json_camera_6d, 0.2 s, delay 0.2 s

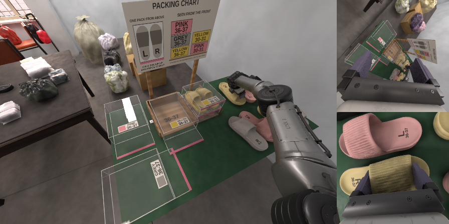R 508 -147 867, 54 34 77, 37 73 -57, 85. L -339 -79 69, -6 -4 100, 45 -90 -1, 94. Base. Head -36 52. Camera 660, 0 -62 -79
{"right": {"position": [0.508, -0.147, 0.867], "rotation": [0.761, -0.590, -0.269, 0.366, 0.734, -0.572], "gripper": 0.085}, "left": {"position": [-0.339, -0.079, 0.069], "rotation": [-0.894, -0.444, -0.066, 0.445, -0.895, -0.008], "gripper": 0.094}, "base": [0.000, 0.000, 0.000], "head": [-0.628, 0.906]}

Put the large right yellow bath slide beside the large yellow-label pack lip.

{"right": {"position": [0.498, -0.199, 0.791], "rotation": [0.748, -0.637, -0.189, 0.438, 0.686, -0.581], "gripper": 0.075}, "left": {"position": [-0.338, -0.079, 0.070], "rotation": [-0.894, -0.444, -0.066, 0.445, -0.895, -0.009], "gripper": 0.094}, "base": [0.000, 0.000, 0.000], "head": [-0.628, 0.909]}
